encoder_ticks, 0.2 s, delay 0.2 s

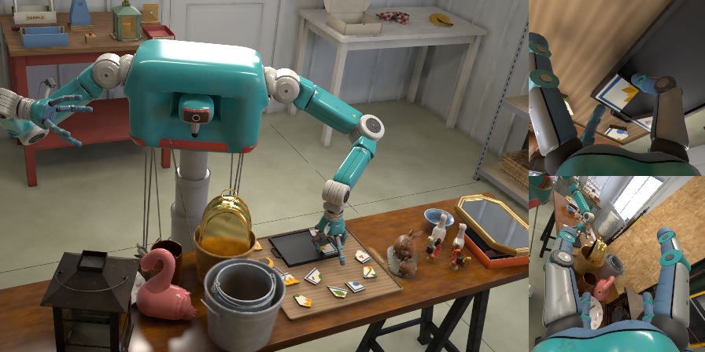R joints 8 49 26 116 132 -78 48, 352 -310 439, 20 98 -7, 98 -20 -5, 126, tips 0 -73 123, 72 0 123, 0 72 123, -72 0 123. L joints 7 69 -32 109 -122 77 -39, 312 459 30, -2 7 -100, 31 -95 -7, 57, tips 0 35 123, 95 0 109, 0 -35 124, -95 0 109. Torso joints 499. Base. Camera 1856 43 1215, -85 10 -51, 5 99 11
2141,2610,2345,3366,3544,1155,2594,126,0,-73,123,72,0,123,0,72,123,-72,0,123,2122,2836,1683,3289,664,2926,1600,57,0,35,123,95,0,109,0,-35,124,-95,0,109,499,0,0,2048

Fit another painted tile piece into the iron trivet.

2141,2610,2345,3365,3544,1155,2594,126,0,-73,123,72,0,123,0,72,123,-72,0,123,2116,2845,1688,3289,670,2921,1595,57,0,35,123,96,0,108,0,-34,124,-96,0,108,499,0,0,2048
